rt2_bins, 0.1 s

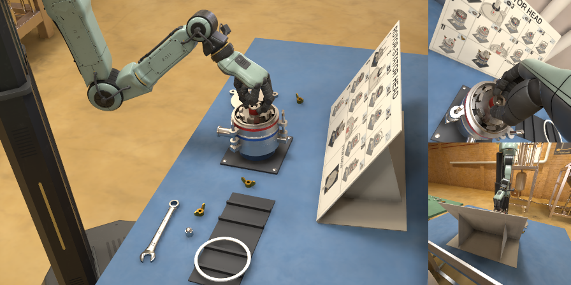R 497 -210 165, 1 -1 -100, 68 -73 1, 21, tips 19 37 148, 31 76 149, 9 79 149, -14 52 67. Base. Camera 57 -1491 1110, 19 76 -62, 95 -31 -9

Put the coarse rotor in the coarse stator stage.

0 128 129 126 128 128 128 241 128 128 128 128 128 128 128 128 128 128 128 128 128 128 128
